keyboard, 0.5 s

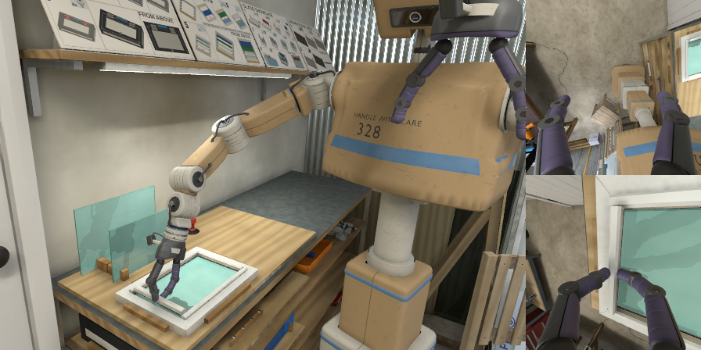R -239 550 761, -20 92 -34, 47 40 79, 8, tips 0 -12 145, 0 12 145. L 247 43 441, 0 100 0, -70 0 72, 126, tips 0 75 146, 0 -74 147. Base. Camera 607, 1 28 96, 100 -4 0

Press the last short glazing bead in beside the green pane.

R> a2 f8 s6 x8 L> d1 w1
